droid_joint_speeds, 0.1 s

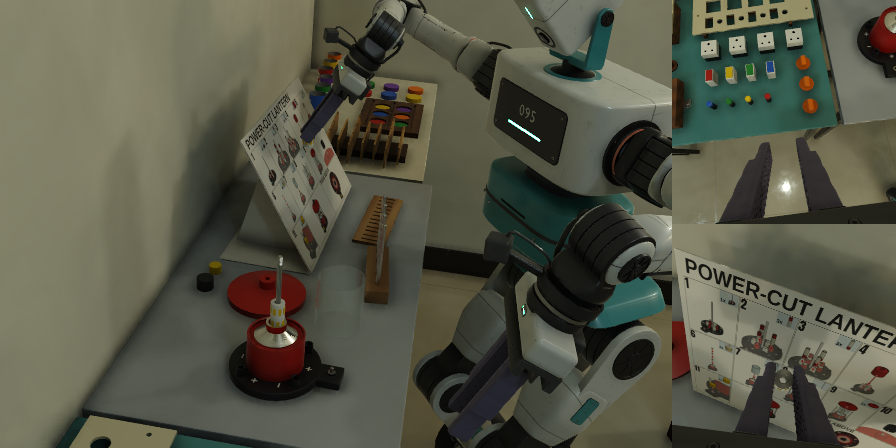R joints 125 70 -107 133 -102 89 81, 440 -317 229, 49 -18 -85, -34 -94 0, 20. L joints 114 65 -104 57 -71 84 -38, 562 526 241, 35 -20 -92, -50 -87 0, 30. Torso joints 289. Base. Camera 969 1051 819, -36 -80 -48, -93 37 7

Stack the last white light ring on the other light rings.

[-0.17, -0.49, 0.13, -0.20, 0.08, -0.23, -0.03, 1.00, 0.00, 0.00, 0.00, -0.01, 0.00, 0.00, 0.00, 0.76, 0.000, 0.000, 0.000, 0.00]
